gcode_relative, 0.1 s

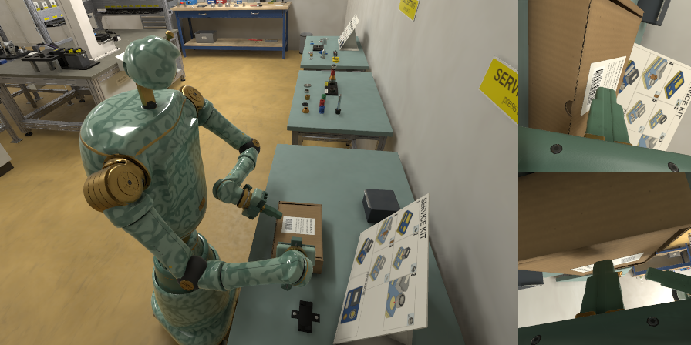R 502 -98 98, 0 82 -57, -100 0 -1, 0. L 431 9 108, 88 2 -47, 47 1 88, 0. Base. Camera 503 -679 853, -15 77 -62, 99 17 -4

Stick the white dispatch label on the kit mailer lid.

T1 G91 G1 X7.4 Y11.0 Z1.4 A0.0 B0.0 C0.0 S0.3
T2 G91 G1 X10.6 Y2.5 Z1.4 A-0.2 B3.4 C-0.4 S0.0
